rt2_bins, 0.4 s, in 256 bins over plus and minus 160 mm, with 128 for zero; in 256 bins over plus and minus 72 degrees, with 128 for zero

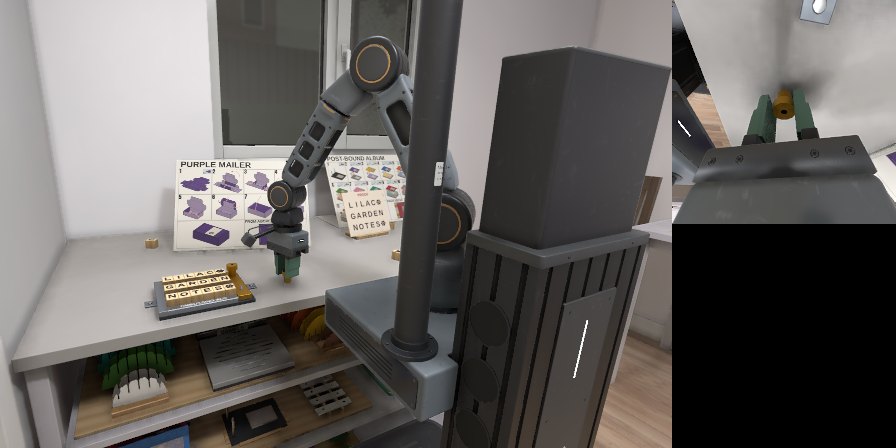R 340 218 774, -1 0 -100, 94 33 -1, 25. Base. Camera -454 525 1119, 85 -47 -26, -48 -88 3

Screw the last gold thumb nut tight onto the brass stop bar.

0 127 131 165 128 128 135 210 128 128 128
